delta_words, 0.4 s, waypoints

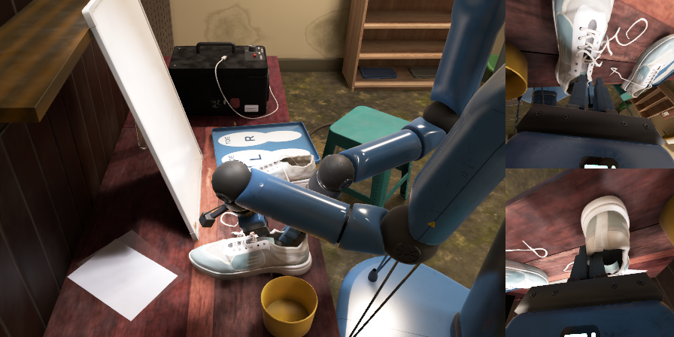R 89 768 759, -42 91 5, -13 -1 -99, 8. L 27 703 727, 27 88 39, -17 -36 92, 19. Base. Camera 825, 1 60 80, 100 -1 0

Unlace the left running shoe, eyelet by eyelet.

R right 1 down 4 away 1 tipaway 0 close 8 L right 10 down 2 near 18 tipaway 0 B500500500
